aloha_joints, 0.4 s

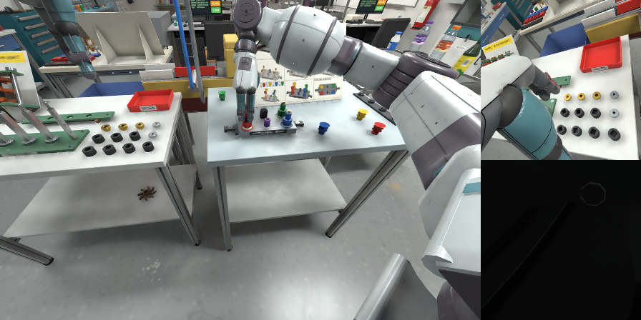R joints 116 66 -69 96 125 -107 -91, 625 -385 81, 0 -1 -100, -64 76 0, 9, tips 22 43 153, 33 73 154, 9 71 154. L joints 138 24 -74 99 68 -98 70, 768 -45 265, 0 0 -100, -100 0 0, 119, tips 22 14 152, 30 -130 154, 6 -130 154. Torso joints 287. Base. Camera 240 -51 379, 55 -44 -71, -62 -78 0
[2.405, 0.423, -1.290, 1.725, 1.190, -1.714, 1.217, 1.00, 0.022, 0.014, 0.152, 0.030, -0.130, 0.154, 0.006, -0.130, 0.154, 2.023, 1.153, -1.196, 1.677, 2.182, -1.868, -1.588, 0.07, 0.022, 0.043, 0.153, 0.033, 0.073, 0.154, 0.009, 0.071, 0.154, 0.287, 0.000, 0.000, 0.000]

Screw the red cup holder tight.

[2.405, 0.425, -1.289, 1.726, 1.191, -1.713, 1.217, 1.00, 0.022, 0.014, 0.152, 0.030, -0.130, 0.154, 0.006, -0.130, 0.154, 1.968, 1.324, -1.153, 1.821, 2.125, -1.463, -1.065, 0.00, 0.023, 0.059, 0.147, 0.032, 0.065, 0.151, 0.008, 0.064, 0.150, 0.287, 0.000, 0.000, 0.000]
